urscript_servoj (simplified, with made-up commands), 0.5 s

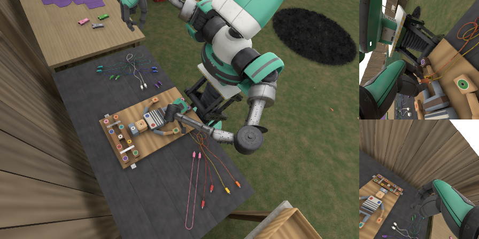R joints 121 43 -63 101 -95 110 -124, 437 -147 514, 0 0 -100, 100 0 0, 8, tips 22 31 125, 21 63 125, 5 45 116, -9 32 67, -20 34 61. L joints 85 42 -98 105 123 -76 -129, 333 42 88, 4 -41 -91, 100 9 0, 4, tips 22 -34 124, 23 -58 126, 4 -48 119, -9 -33 67, -20 -34 60. Torso joints 281. Base. Camera 671 409 928, -34 -33 -88, -83 55 12
right: servoj([2.1043, 0.7477, -1.1068, 1.7657, -1.6574, 1.9174, -2.1716])
right: rq_move(233)
right: set_thumb([0.022, 0.031, 0.125])
right: set_index([0.021, 0.063, 0.125])
right: set_middle([0.005, 0.045, 0.116])
right: set_ring([-0.009, 0.032, 0.067])
right: set_little([-0.020, 0.034, 0.061])
left: servoj([1.4822, 0.7332, -1.7029, 1.8332, 2.1537, -1.3207, -2.2505])
left: rq_move(245)
left: set_thumb([0.022, -0.034, 0.124])
left: set_index([0.023, -0.058, 0.126])
left: set_middle([0.004, -0.048, 0.119])
left: set_ring([-0.009, -0.033, 0.067])
left: set_little([-0.020, -0.034, 0.060])
set_torso([0.281])
set_base([0.000, 0.000, 0.0000])

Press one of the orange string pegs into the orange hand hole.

right: servoj([2.1031, 0.7491, -1.1067, 1.7682, -1.6568, 1.9168, -2.1701])
right: set_ring([-0.010, 0.032, 0.067])
right: set_little([-0.019, 0.034, 0.061])
left: servoj([1.3333, 0.4582, -1.6038, 1.5798, 2.2226, -1.1310, -2.4398])
left: rq_move(255)
left: set_thumb([0.023, -0.041, 0.123])
left: set_index([0.022, -0.052, 0.124])
left: set_ring([-0.009, -0.033, 0.068])
left: set_little([-0.019, -0.035, 0.060])
set_base([0.000, 0.000, 0.0001])
